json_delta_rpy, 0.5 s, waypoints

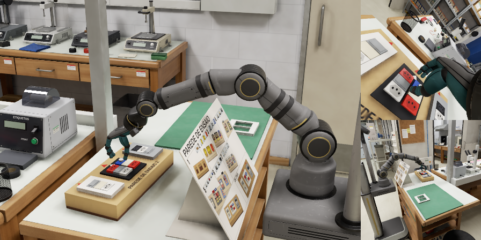R 660 93 107, 0 0 -100, 100 -7 0, 35, tips 12 15 104, 18 63 106, 3 63 105. Base. Camera 31 1340 793, 29 -88 -38, -95 -32 0

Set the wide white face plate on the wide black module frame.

{"arm": {"position": {"x": -81.5, "y": -187.5, "z": -7.5}, "rotation": {"roll": 0.3, "pitch": 0.1, "yaw": 1.0}, "thumb": {"thumb_x": 0.1, "thumb_y": -0.4, "thumb_z": 0.0}, "index": {"index_x": -0.1, "index_y": -0.3, "index_z": -0.6}, "middle": {"middle_x": 0.0, "middle_y": 0.2, "middle_z": 0.1}}, "base": {"forward": 0.0, "left": -0.1, "turn_left": 0.0}}
